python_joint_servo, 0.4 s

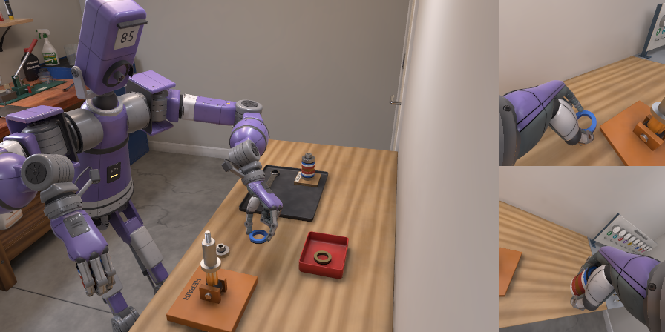R joints 121 74 -82 109 -111 77 -135, 526 -352 246, 0 -3 -100, 99 -16 1, 41, tips 15 18 124, 22 73 125, 4 75 125, -12 68 122. L joints 100 44 -83 104 49 -53 85, 588 68 125, 6 -45 -89, -99 -11 -1, 28, tips 15 -16 124, 15 -74 125, 7 -44 65, -10 -41 58. Torso joints 444. Base. Camera 1135 -622 775, -57 69 -45, 78 62 -4
right.servo_j([2.107, 1.286, -1.432, 1.898, -1.944, 1.338, -2.364])
right.gripper.move(0.041)
right.move_thumb(0.015, 0.018, 0.124)
right.move_index(0.022, 0.073, 0.125)
right.move_middle(0.004, 0.075, 0.125)
right.move_ring(-0.012, 0.068, 0.122)
left.servo_j([1.748, 0.771, -1.454, 1.808, 0.860, -0.931, 1.480])
left.gripper.move(0.028)
left.move_thumb(0.015, -0.016, 0.124)
left.move_index(0.015, -0.074, 0.125)
left.move_middle(0.007, -0.044, 0.065)
left.move_ring(-0.010, -0.041, 0.058)
torso.move(0.444)
base.move(0.000, 0.000, 0.000)

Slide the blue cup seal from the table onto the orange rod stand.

right.servo_j([2.109, 1.286, -1.431, 1.897, -1.942, 1.340, -2.365])
right.gripper.move(0.026)
right.move_thumb(0.016, 0.038, 0.120)
right.move_index(0.020, 0.062, 0.123)
right.move_middle(0.005, 0.067, 0.123)
left.servo_j([1.923, 0.690, -1.405, 1.808, 1.055, -1.065, 1.408])
left.gripper.move(0.013)
left.move_thumb(0.016, -0.028, 0.123)
left.move_index(0.016, -0.062, 0.123)
left.move_middle(0.007, -0.045, 0.063)
left.move_ring(-0.010, -0.043, 0.056)
